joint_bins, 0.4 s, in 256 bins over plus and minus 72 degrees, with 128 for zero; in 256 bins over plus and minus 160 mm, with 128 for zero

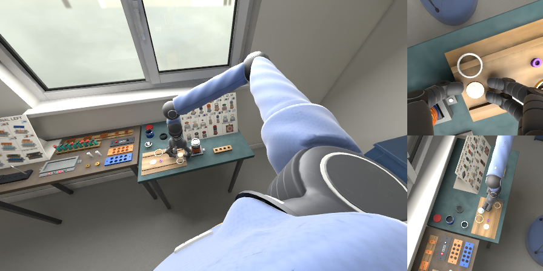R joints 91 43 -115 115 -67 -10 112, 644 -223 11, 2 1 -100, 67 74 2, 41, tips 0 -33 158, 15 31 160, -15 31 160. Torso joints 662. Head -35 46. Camera 123 -52 758, 57 -39 -72, -57 -82 0

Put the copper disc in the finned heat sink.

128 128 128 128 128 128 128 55 128 132 128 128 124 128 128 125 128 128 128 128
